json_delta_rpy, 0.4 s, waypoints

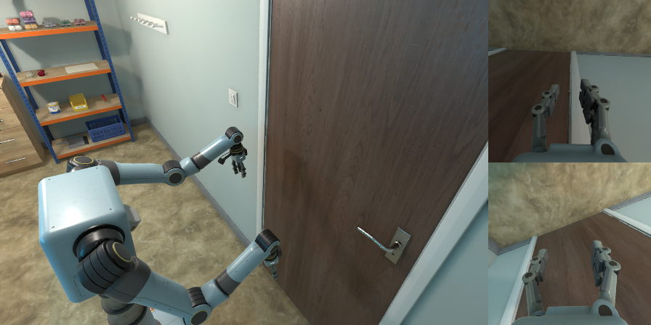R 560 -286 765, 21 11 -97, 27 95 17, 75. L 690 139 926, 12 -2 -99, 0 100 -2, 38. Camera 128 -773 1747, 44 69 -58, 84 -55 -2

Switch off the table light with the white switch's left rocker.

{"right": {"position": {"x": 50.1, "y": -51.1, "z": 72.6}, "rotation": {"roll": 11.1, "pitch": -10.3, "yaw": -19.4}}, "left": {"position": {"x": 48.7, "y": 99.1, "z": 47.0}, "rotation": {"roll": 2.8, "pitch": -14.3, "yaw": -1.5}, "grip": 0.00}}
